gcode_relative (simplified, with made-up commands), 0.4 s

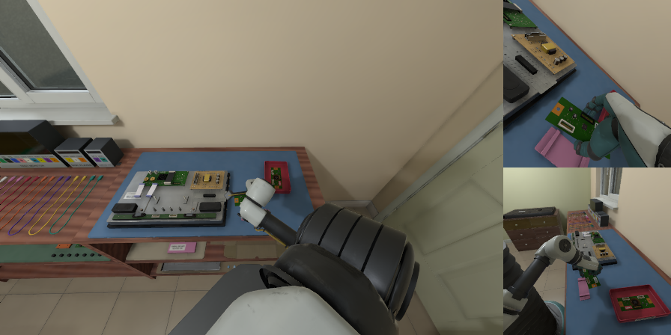R 336 -358 91, 1 -1 -100, 79 -61 1, 53, tips 15 14 124, 24 81 126, 7 81 126, -10 41 59, -22 41 53. Base. Head -46 46. Camera 49 -62 713, 48 -50 -72, -72 -70 0

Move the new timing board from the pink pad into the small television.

G91 G1 X66.7 Y-19.6 Z14.2 A0.3 B0.1 C11.3 S37.8
